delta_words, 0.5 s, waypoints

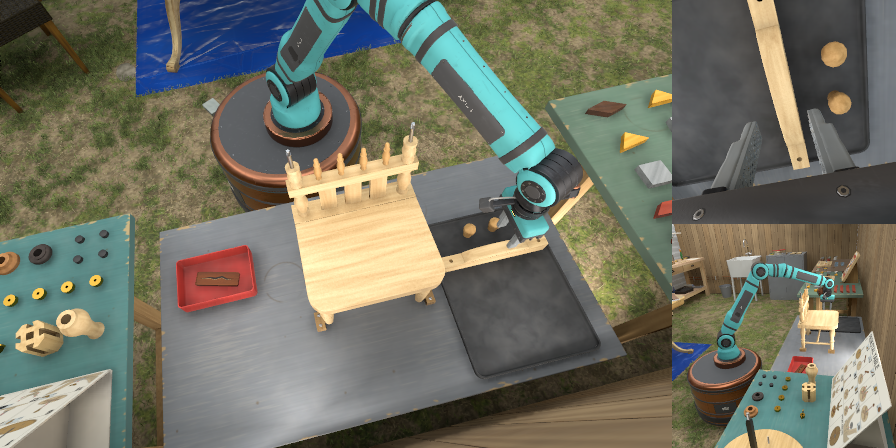R 346 831 400, 0 100 0, -22 0 98, 44. Base. Camera 970, -5 88 46, 100 6 0

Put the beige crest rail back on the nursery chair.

R down 119 near 1 close 3 B500500500
